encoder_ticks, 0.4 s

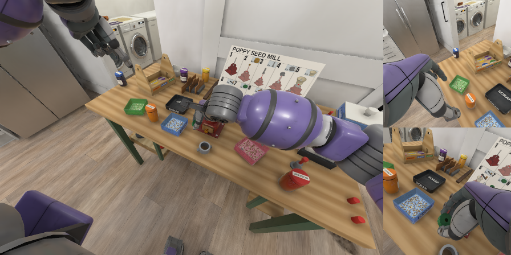R joints 94 18 -84 109 40 -75 90, 466 114 135, -5 30 -95, 99 14 0, 24, tips 15 25 124, 24 63 126, 6 64 125, -10 43 56. L joints 127 73 -75 129 70 -115 119, 428 329 357, 32 -13 -94, -36 -93 0, 44, tips 15 -6 124, 15 -87 125, 6 -44 74, -10 -40 66. Torso joints 475. Base. Head 18 49. Camera 138 24 500, 62 21 -76, 31 -95 0
3113,2250,1088,3286,2500,1191,3073,24,15,25,124,24,63,126,6,64,125,-10,43,56,3493,2874,1195,3513,2839,740,3403,44,15,-6,124,15,-87,125,6,-44,74,-10,-40,66,475,0,0,2048,2257,2610

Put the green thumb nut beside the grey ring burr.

3067,2107,1015,3186,2402,1023,3236,9,18,45,118,22,52,122,6,56,122,-10,42,56,3490,2874,1192,3514,2837,743,3404,45,15,-5,125,15,-87,125,6,-43,75,-11,-40,66,476,0,0,2048,2257,2610
